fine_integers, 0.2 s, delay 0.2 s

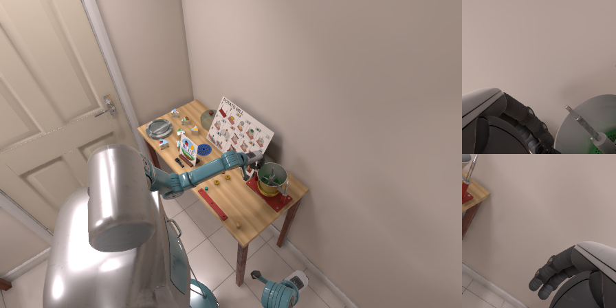R 458 -164 290, -2 2 -100, 95 32 -2, 40, tips 16 20 124, 24 75 125, 7 75 125. L 541 393 228, 29 14 -95, -85 -40 -33, 8, tips 16 -35 124, 24 -59 125, 7 -58 125. Base. Camera 211 -335 1211, 17 64 -75, 97 -25 0
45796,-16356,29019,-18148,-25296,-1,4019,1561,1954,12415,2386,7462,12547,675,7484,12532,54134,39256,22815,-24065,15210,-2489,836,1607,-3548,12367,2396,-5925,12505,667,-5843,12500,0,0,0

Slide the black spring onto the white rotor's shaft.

45818,-16381,29017,-18142,-25293,-5,4014,1553,1967,12416,2370,7417,12545,672,7489,12529,60279,37369,26105,-24538,18059,-940,0,1639,-4496,12056,2276,-5353,12325,644,-5351,12305,-5,24,0
